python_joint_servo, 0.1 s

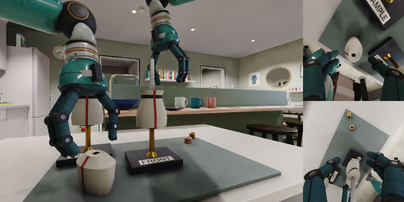R joints 149 65 -104 90 -67 95 18, 542 -209 235, 6 -18 -98, -85 -52 4, 63, tips 0 -41 145, 12 40 147, -12 39 147. L joints 126 47 -85 99 -66 77 26, 448 -8 98, -15 -14 -98, 64 -77 1, 71, tips 0 45 145, 12 -43 147, -12 -43 147. Torso joints 374. Base. Head -19 0. Camera 179 -30 169, 95 -33 0, -33 -95 0
right.servo_j([2.600, 1.129, -1.812, 1.568, -1.177, 1.651, 0.322])
right.gripper.move(0.063)
right.move_thumb(0.000, -0.041, 0.145)
right.move_index(0.012, 0.040, 0.147)
right.move_middle(-0.012, 0.039, 0.147)
left.servo_j([2.203, 0.817, -1.485, 1.725, -1.158, 1.348, 0.461])
left.gripper.move(0.071)
left.move_thumb(0.000, 0.045, 0.145)
left.move_index(0.012, -0.043, 0.147)
left.move_middle(-0.012, -0.043, 0.147)
torso.move(0.374)
base.move(0.000, 0.000, 0.000)
head.move(-0.332, 0.003)

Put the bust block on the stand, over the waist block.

right.servo_j([2.471, 1.187, -1.790, 1.482, -1.191, 1.573, 0.047])
left.servo_j([2.198, 0.809, -1.489, 1.709, -1.149, 1.352, 0.472])
left.gripper.move(0.072)
left.move_index(0.012, -0.044, 0.147)
left.move_middle(-0.012, -0.044, 0.147)
